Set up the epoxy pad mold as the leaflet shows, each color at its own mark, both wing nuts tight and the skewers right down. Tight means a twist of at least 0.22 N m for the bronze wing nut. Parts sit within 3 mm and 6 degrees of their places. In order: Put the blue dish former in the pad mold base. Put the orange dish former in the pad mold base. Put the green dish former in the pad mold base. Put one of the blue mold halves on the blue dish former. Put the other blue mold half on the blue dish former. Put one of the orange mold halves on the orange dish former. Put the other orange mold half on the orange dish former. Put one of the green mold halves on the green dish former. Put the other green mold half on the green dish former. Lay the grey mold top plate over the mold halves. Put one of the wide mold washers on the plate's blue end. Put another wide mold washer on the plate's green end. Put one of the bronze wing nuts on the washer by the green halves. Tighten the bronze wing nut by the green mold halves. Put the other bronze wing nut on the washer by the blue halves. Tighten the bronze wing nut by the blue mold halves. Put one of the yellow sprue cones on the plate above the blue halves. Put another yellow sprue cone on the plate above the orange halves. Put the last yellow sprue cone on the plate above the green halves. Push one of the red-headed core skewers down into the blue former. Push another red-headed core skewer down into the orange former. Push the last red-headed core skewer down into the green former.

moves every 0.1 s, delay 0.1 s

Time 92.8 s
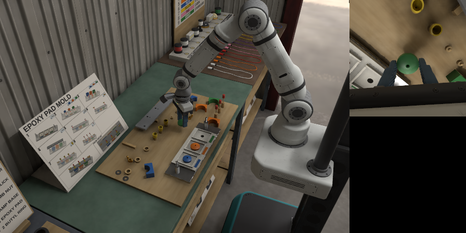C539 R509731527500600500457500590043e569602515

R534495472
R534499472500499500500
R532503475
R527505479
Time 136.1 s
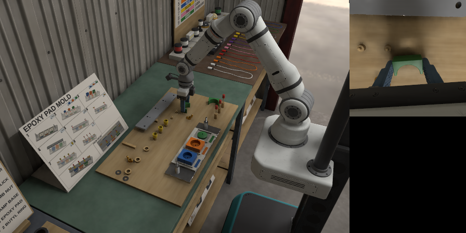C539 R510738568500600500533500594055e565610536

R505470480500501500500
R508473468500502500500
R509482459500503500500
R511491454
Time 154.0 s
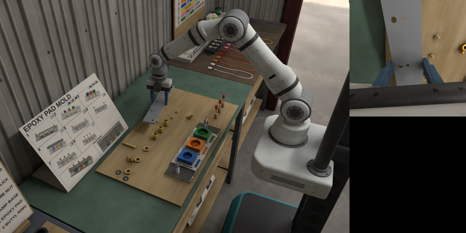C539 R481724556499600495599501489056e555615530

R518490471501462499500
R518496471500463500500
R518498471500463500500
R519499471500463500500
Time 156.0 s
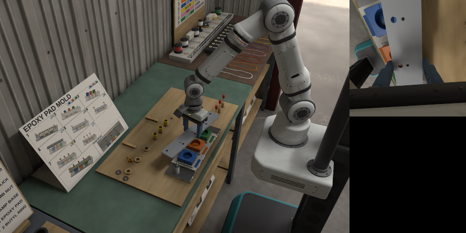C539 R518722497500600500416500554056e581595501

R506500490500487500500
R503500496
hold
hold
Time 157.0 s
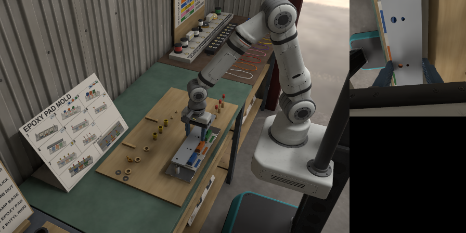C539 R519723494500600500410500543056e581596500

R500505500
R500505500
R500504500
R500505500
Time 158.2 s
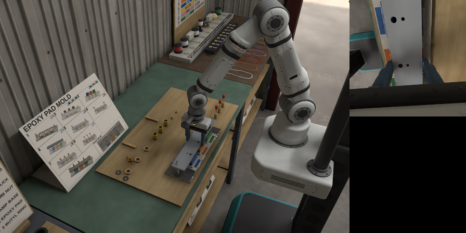C539 R519731494500600500410500543056e575598500

hold
hold
R500499500500500500500
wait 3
R500500500500500500514
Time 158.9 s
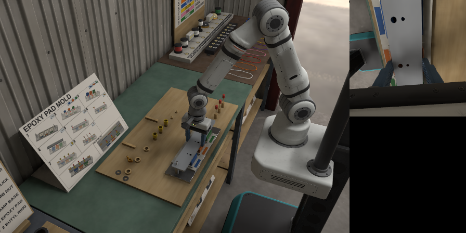C539 R520731494500600500410500543056e575598500

R500500500500500500508
hold
hold
hold
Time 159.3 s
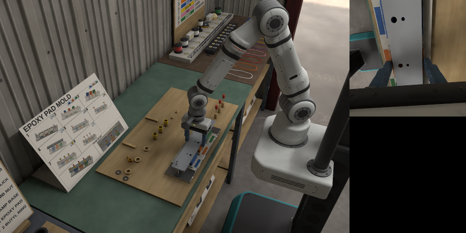C539 R519731494500600500410500543064e575598500

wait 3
R500494500
R497488498499499500500
R484486491499497500500
R469489483500496500474
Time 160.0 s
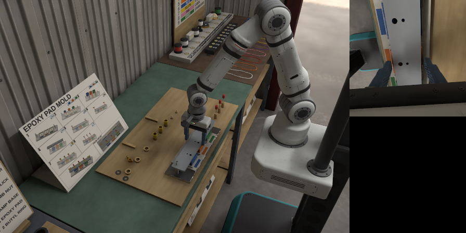C539 R515726492500600500409500541064e577597500

R458494477500494500500
R454497475500493500500
R453499475500493500500
R453500474500493500500
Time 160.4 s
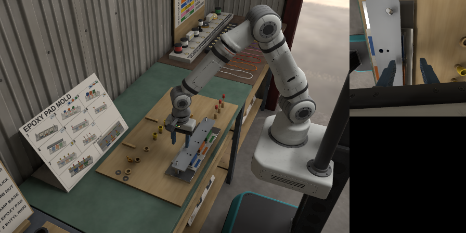C539 R499725483500600500406500533038e566604495

R453500474500493500500
R453500474500493500500
R452500475499494501500
R453501475499494501500
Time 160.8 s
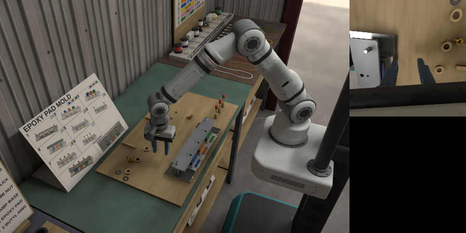C539 R477725471500600500403500523038e554614489

R453500475500493501500
R453502474500493500500
R454508474500493500500
R457516477499494501500
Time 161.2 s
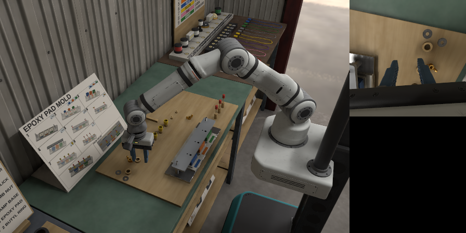C539 R460726461501600500401501514038e541629483

R467524482499495501500
R478529489500497501500
R489525494
R496517498
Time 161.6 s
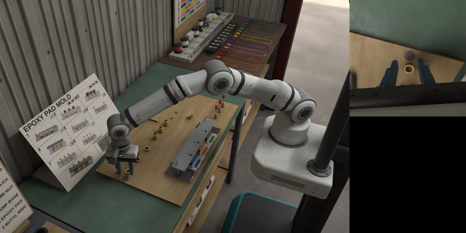C539 R450738455500600500400500509038e533644479

R500508500
hold
hold
hold
hold
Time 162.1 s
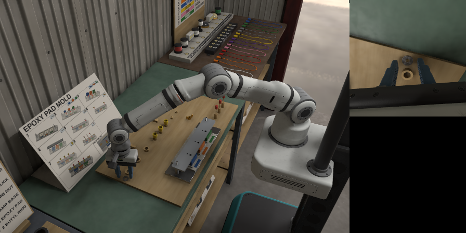C539 R450739456500600500400500509038e532645479

hold
R500502499
R500505499
R500508499
R500509500
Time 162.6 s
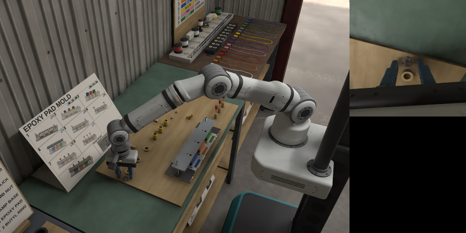C539 R450741455500600500400500509038e532646479

R500507500
R500505500
hold
R500502500500499500481
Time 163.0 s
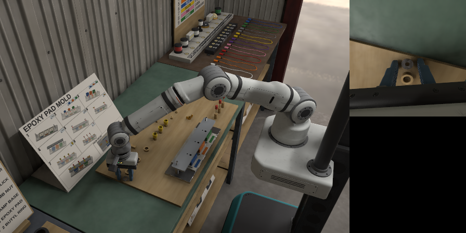C539 R450742455500600500400500509037e532647479

hold
hold
hold
hold
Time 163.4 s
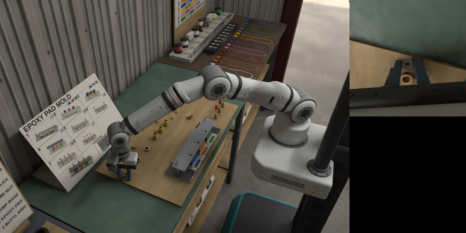C539 R450742455499600500400499508023e532647479

hold
hold
R501502500500500499494
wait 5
R501496500
R502488500500501499500
R504472500500503500500
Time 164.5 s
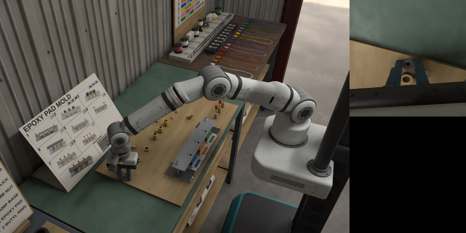C539 R450741455500600500400500509023e532646479

R509461501500506500500
R519457502500513500500
R529462503500520500500
R539472505500528500500
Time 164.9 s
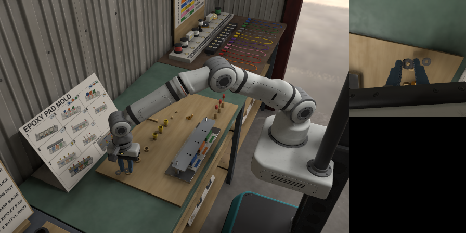C539 R455727456500600500402500522023e540632481

R547484506500532500500
R550493506500535499500
R551497506500536499500
R551500506500536499500
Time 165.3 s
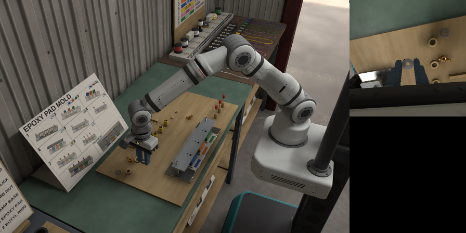C539 R477721459499600500427500569023e554615483

R551501506500535499500
R546501505501532499500
R539503505501527499500
R527505504500519499500
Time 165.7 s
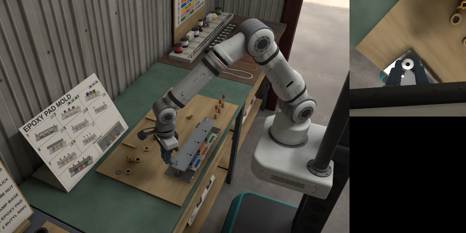C539 R496722461500600500465500594023e565606485

R516505502500512500500
R507503500
hold
R500500500
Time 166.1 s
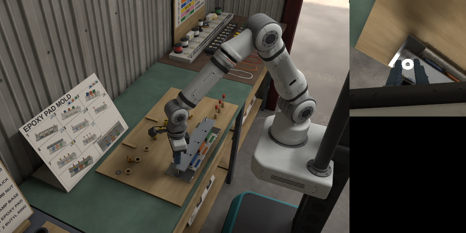C539 R500723462499600500475500597023e567604486

hold
hold
R500501500
R500503500
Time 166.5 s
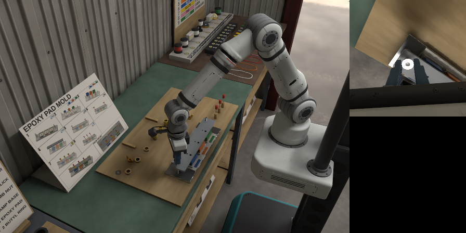C539 R500723462500600500475500597023e567604486

R500505500
R500505500
R500504500
R500505500
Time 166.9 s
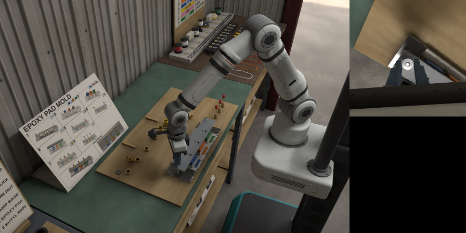C539 R500725462500600500475500597023e566605485

R500505500
R500505500
R500505500
R500505500
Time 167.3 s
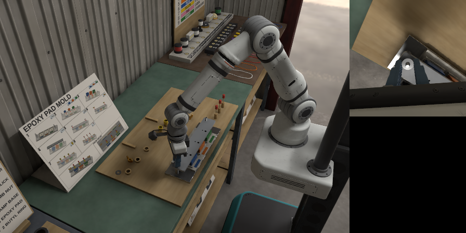C539 R500727462500600500475500597023e565606485

R500505500
R500505500
hold
hold
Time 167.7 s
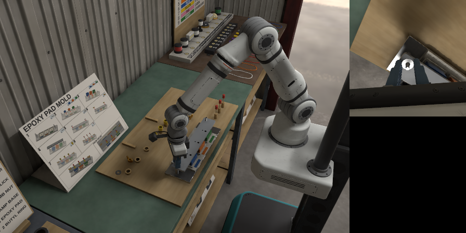C539 R500729462499600500475500597023e564607484

R500501500500500499514
R500501500500500499509
hold
hold
hold
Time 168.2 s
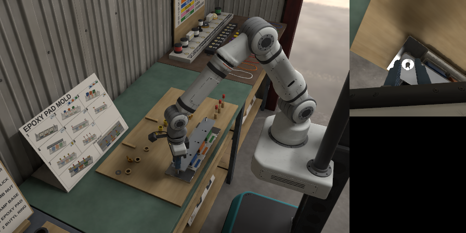C539 R500729462500600500475500597032e564607484

hold
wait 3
R498496501
R492491501
R476489501
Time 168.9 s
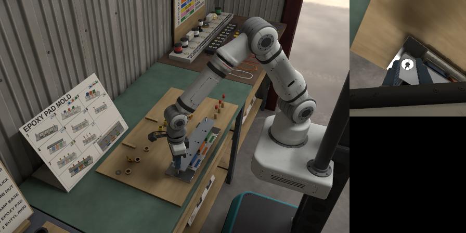C539 R499727462500600500475500597032e564607485

R461492501500501500506
R450496501
R447499502
R447500502
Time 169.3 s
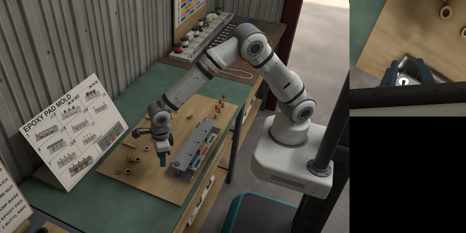C539 R480725462501600500475500597038e554615484

R447500502499501501500
R446500502
R446502502500501501500
R448509502
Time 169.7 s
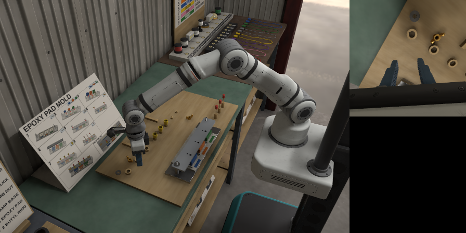C539 R455725463500600500477500597038e540629484

R452517501
R463525501
R475530501
R488526500
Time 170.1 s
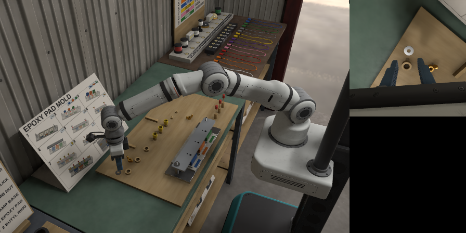C539 R442734463500600500477500597038e529650483

R496517500
R500507500
hold
hold
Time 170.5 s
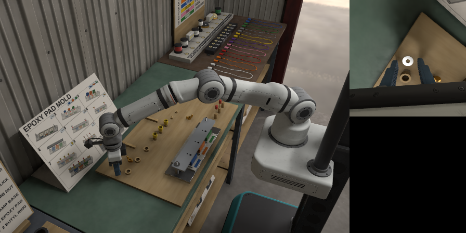C539 R441739463500600500477500597038e528653483

hold
R500503500
R501506500500501500500
R501509501
R501508501
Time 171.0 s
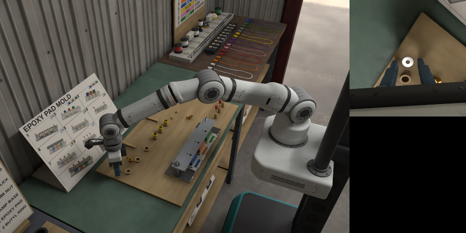C539 R441741463500600500478500597038e528653483

R501507500
R500504500
hold
hold
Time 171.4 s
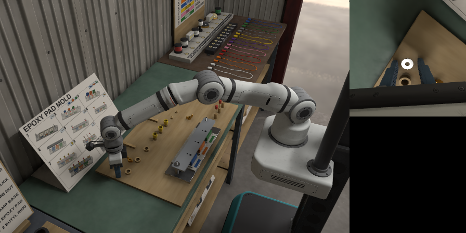C539 R441742464500600500478500598038e527654483

R500503499500500500480
hold
hold
hold
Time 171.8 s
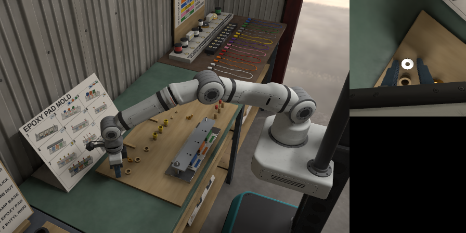C539 R441742464499600500478500598026e527654483

hold
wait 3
R501496500
R501487500
R504470503
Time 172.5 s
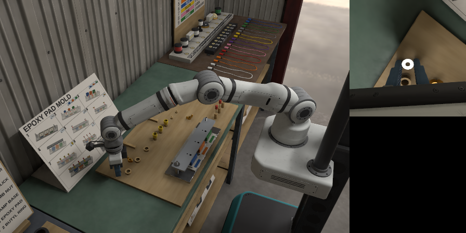C539 R442742464500600500478500598023e528653483

R509458506
R518456513
R528462519500500499500
R537474526
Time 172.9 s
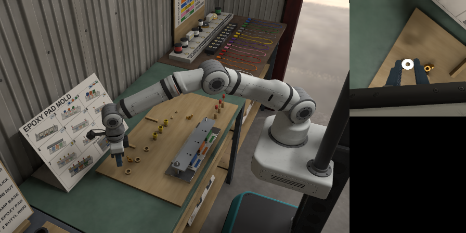C539 R448724468499600500478500597023e535636486

R542486530
R545495532
R546498531
R546499532
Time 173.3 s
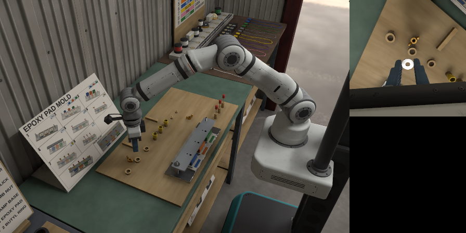C539 R466721481500600500478500597023e548619494

R546500531
R545500532
R545499532
R545499532
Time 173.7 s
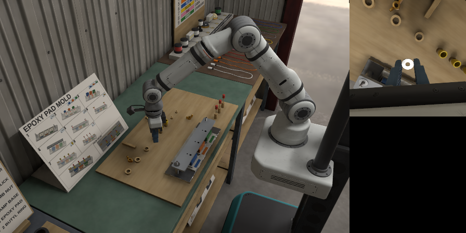C539 R483721493500600500478500597023e560607500

R546499531
R546500531
R545499531
R545499532
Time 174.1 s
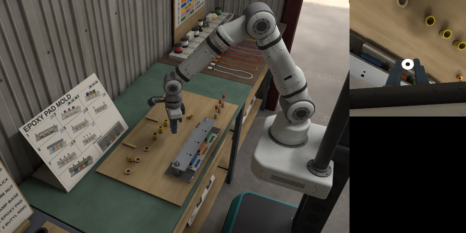C539 R504721508500600500478500597023e572599506

R545500532
R545500531
R544500531
R540501528
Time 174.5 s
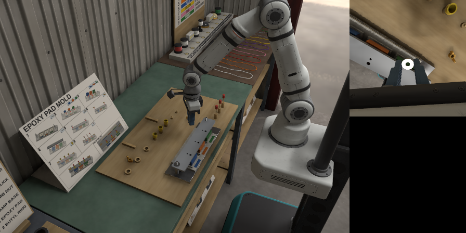C539 R520721520500600500478500597023e584594511

R535503524
R524505517
R514505510
R505503504500500500500
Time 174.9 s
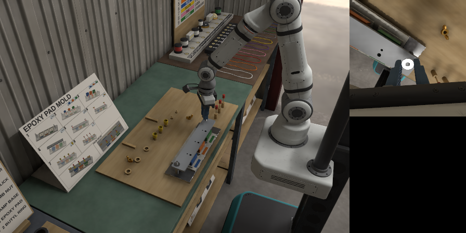C539 R533723529500600500478500597023e590592513

R502501501
hold
hold
hold
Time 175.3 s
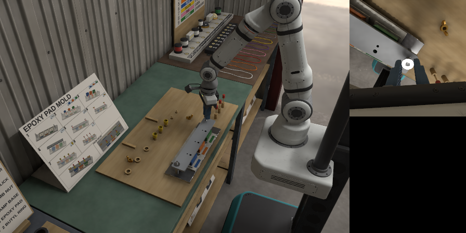C539 R533723529500600500478500597023e590592513

R500502500
R500503501
R500504501
R500505500
R500505500
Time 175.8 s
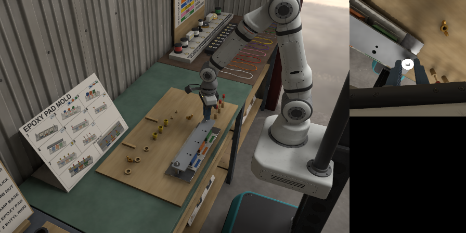C539 R533725529500600500478500597023e588593513

R500505500
R500505500
R500505500
R500505500
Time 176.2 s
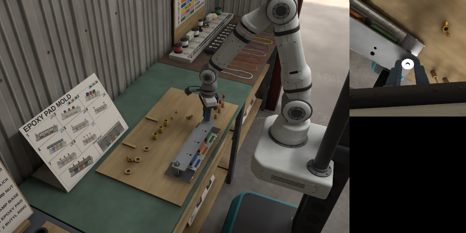C539 R533727529500600500478500597023e587594514

R500505500
R500505500
R501504500
R501503500
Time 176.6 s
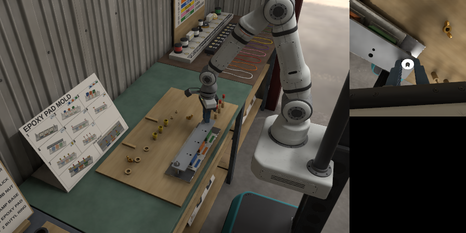C539 R533729529500600500478500597023e585594514

hold
hold
R500500500500500500500
hold
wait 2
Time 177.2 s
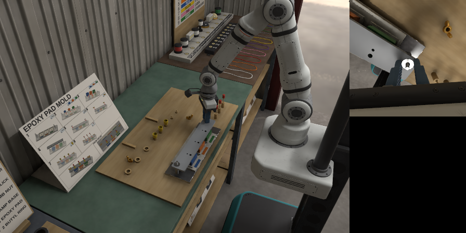C539 R533729529500600500478500597023e585594514

R500500500500500500515
R500500500500500500509
hold
hold
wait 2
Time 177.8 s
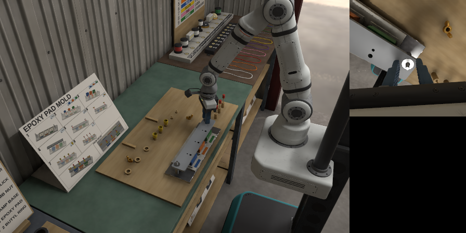C539 R533729529500600500478500597032e585594514

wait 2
R500494500
R499488502500499500500
R492481510500495500500
R484478519500492500500
R475483529500488499500
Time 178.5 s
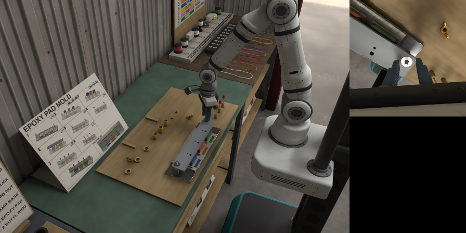C539 R530722533500600500472500596032e588593514

R471493534500485500500
R471508535500485500500
R474520531500487500500
R482529521500490500500
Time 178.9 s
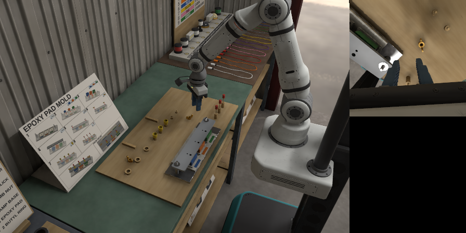C539 R520722545500600500455500589032e578598522

R489532512500494500500
R496525505
R499516502
R501507500
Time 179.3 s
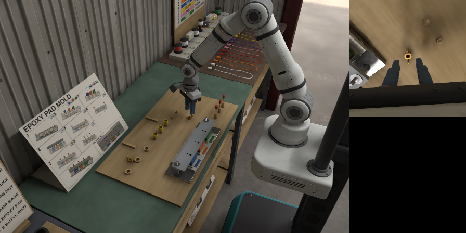C539 R515734550501600499448501585032e569604526

hold
hold
R500500500
R500501500
R499505499
